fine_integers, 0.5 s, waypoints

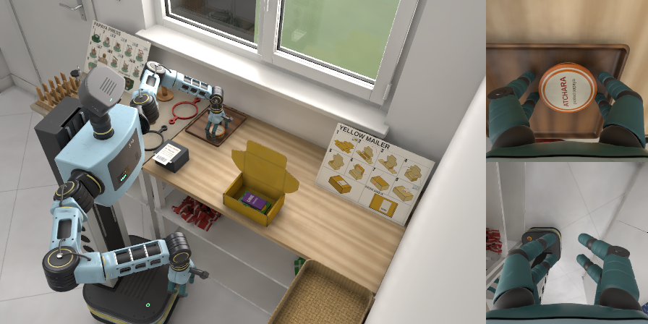R 455 -294 201, 0 0 -100, 1 -100 0, 32, tips 19 -24 131, 19 24 131, -19 23 131, -19 -24 131. L 220 609 24, 0 0 -100, -25 -97 0, 90, tips 19 52 131, 19 -53 131, -19 -53 131, -19 54 131. Base. Camera 820 -883 1492, -20 66 -72, 95 32 3
45510,-29436,20092,-31411,-203,-3,3168,1853,-2398,13127,1857,2390,13113,-1857,2343,13116,-1857,-2388,13091,22049,60920,2373,-31168,3892,9,8953,1881,5235,13125,1857,-5338,13083,-1857,-5333,13124,-1857,5351,13120,0,0,0

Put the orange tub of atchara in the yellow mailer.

45499,-29435,20090,-31404,-205,-5,3151,1853,-2385,13126,1857,2401,13116,-1857,2369,13118,-1857,-2440,13171,22056,60930,2370,-31165,3892,7,7158,1880,4377,13123,1857,-4234,13081,-1857,-4427,13105,-1857,4471,13101,2,2,-1
